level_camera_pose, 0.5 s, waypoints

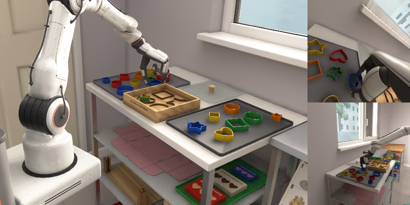R 23 499 1429, 2 100 1, 99 -2 15, 30, tips 21 31 176, 22 102 178, 9 62 97, -14 57 87, -30 57 78. Base. Camera 1391, 1 39 92, 100 -3 0
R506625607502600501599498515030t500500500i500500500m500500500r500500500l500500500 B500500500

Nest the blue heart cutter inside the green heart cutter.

R505613605502600501596498528015t500506500i500494499m500501497r499502497l499501498
